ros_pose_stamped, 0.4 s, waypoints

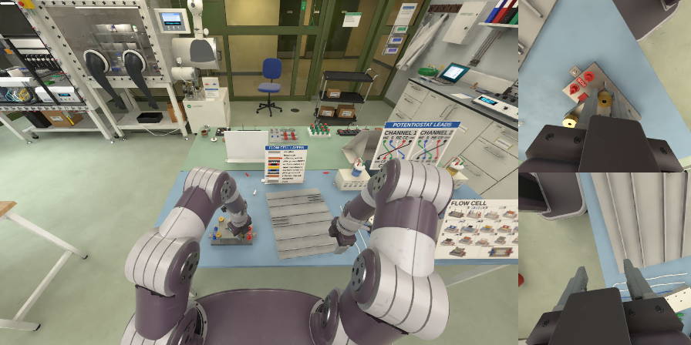R 335 -316 174, 1 0 -100, 100 0 1, 64. L 414 78 95, 0 0 -100, -65 76 0, 25. Base. Camera 25 -2 868, 72 -1 -69, -1 -100 0
right_pose: {position: {x: 0.3347, y: -0.3160, z: 0.1735}, orientation: {x: 0.707, y: 0.708, z: 0.002, w: 0.003}}
right_gripper: {position: 0.0643}
left_pose: {position: {x: 0.4142, y: 0.0775, z: 0.0947}, orientation: {x: -0.344, y: 0.939, z: -0.001, w: 0.000}}
left_gripper: {position: 0.0248}
base: {forward: 0.0000, left: 0.0000, turn_left: 0.000}

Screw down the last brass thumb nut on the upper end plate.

right_pose: {position: {x: 0.3347, y: -0.3159, z: 0.1736}, orientation: {x: 0.707, y: 0.708, z: 0.002, w: 0.003}}
left_pose: {position: {x: 0.4155, y: 0.0780, z: 0.0941}, orientation: {x: -0.406, y: 0.914, z: -0.001, w: 0.003}}
left_gripper: {position: 0.0351}
base: {forward: 0.0000, left: -0.0001, turn_left: 0.000}
